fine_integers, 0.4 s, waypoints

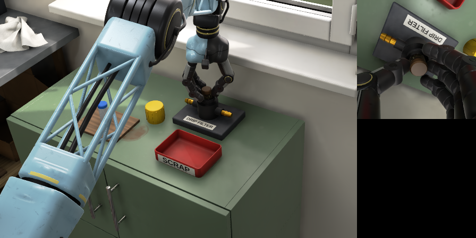R 920 251 908, -3 5 -100, -45 89 6, 24, tips 0 -22 175, 30 17 177, 0 26 179, -30 18 176. Camera -159 -536 1815, 61 51 -60, 58 -81 -9
91971,25084,90828,7276,-30349,-905,2391,0,-2165,17522,3034,1717,17682,0,2556,17862,-3035,1813,17650

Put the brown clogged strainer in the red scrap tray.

91875,25077,94697,7275,-30349,-904,872,0,-1465,17322,3034,1687,17685,0,1456,17562,-3034,1613,17650
